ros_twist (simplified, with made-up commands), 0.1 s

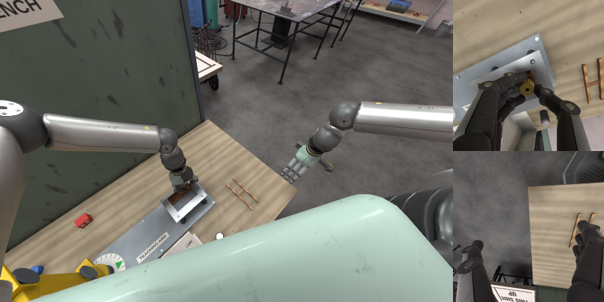R 375 -421 215, 15 -8 -99, -48 87 -14, 126, tips 0 -86 138, 23 85 140, 0 85 140, -23 84 140. L 449 67 140, -2 0 -100, -1 -100 0, 19, tips 0 17 145, 23 -12 145, 0 -20 147, -23 -11 145. Base. Camera 123 -23 837, 54 -16 -83, -28 -96 0

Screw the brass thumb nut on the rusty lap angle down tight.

right_twist: {linear: {x: 0.000, y: 0.000, z: 0.000}, angular: {x: 0.00, y: 0.00, z: 0.00}}
right_gripper: {position: 0.126}
right_thumb: {thumb_x: 0.000, thumb_y: 0.000, thumb_z: 0.000}
right_index: {index_x: 0.000, index_y: 0.000, index_z: 0.000}
right_middle: {middle_x: 0.000, middle_y: 0.000, middle_z: 0.000}
right_ring: {ring_x: 0.000, ring_y: 0.000, ring_z: 0.000}
left_twist: {linear: {x: -0.002, y: 0.005, z: -0.001}, angular: {x: 0.00, y: -0.02, z: -2.15}}
left_gripper: {position: 0.004}
left_thumb: {thumb_x: 0.000, thumb_y: 0.000, thumb_z: 0.000}
left_index: {index_x: 0.000, index_y: 0.000, index_z: 0.000}
left_middle: {middle_x: 0.000, middle_y: 0.000, middle_z: 0.000}
left_ring: {ring_x: 0.000, ring_y: 0.000, ring_z: 0.000}
cmd_vel: {linear: {x: 0.000, y: 0.000}, angular: {z: 0.00}}
